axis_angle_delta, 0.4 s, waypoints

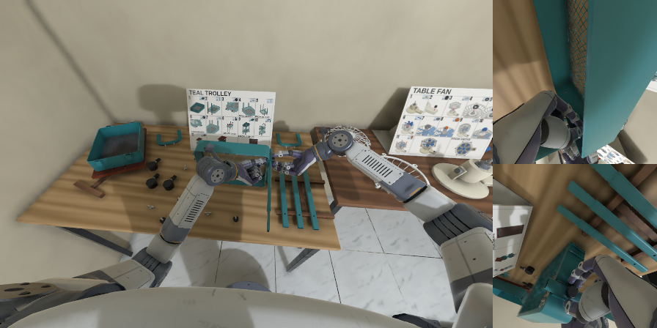R 554 -69 158, 3 100 0, -10 0 -100, 27, tips 15 26 124, 24 68 125, 7 67 125, -10 40 66, -21 39 59. L 540 -26 154, 52 -85 6, -11 0 99, 0, tips 16 -41 124, 20 -53 125, 6 -46 62, -10 -43 55, -22 -42 50. Base. Head 5 49. Camera 128 6 619, 65 5 -76, 8 -100 0

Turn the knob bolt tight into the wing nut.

right position: 0.0 0.0 0.1; rotation: -0.03 -1.00 -0.01 48.3; gripper: 2.7; thumb: 0.0 0.0 0.0; index: 0.0 0.0 0.0; middle: 0.0 0.0 0.0; ring: 0.0 0.0 0.0; little: 0.0 0.0 0.0
left position: 0.0 0.0 0.0; rotation: 0.25 -0.59 0.77 0.1; gripper: 0.0; thumb: 0.2 -1.6 -0.6; index: -0.1 1.5 -0.7; middle: 0.0 0.0 0.0; ring: 0.0 0.0 0.1; little: 0.0 0.0 0.0
base: 0.0 0.0 0.0
head: 0.1 0.0
